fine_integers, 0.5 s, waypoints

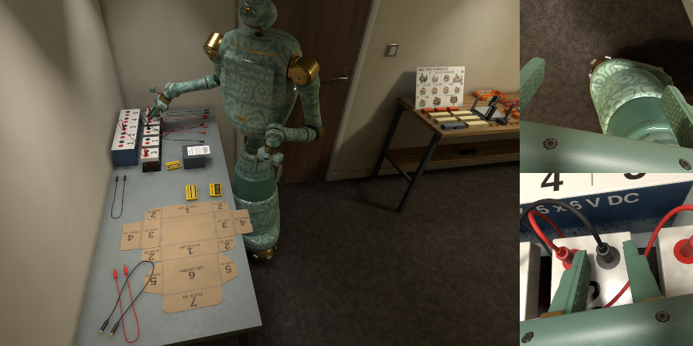R 208 -610 103, 55 -43 -71, -62 -79 0, 32. L 283 237 122, 19 0 -98, 0 -100 1, 110. Base. Camera 1256 755 1036, -67 -38 -64, -53 84 6
20764,-61032,10251,25489,-8758,10484,3199,28258,23665,12150,31216,79,3063,11000,0,0,0

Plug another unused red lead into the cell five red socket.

13653,-58132,14681,26532,-9454,6754,3200,28246,23692,12137,31216,78,3057,11000,0,5,0
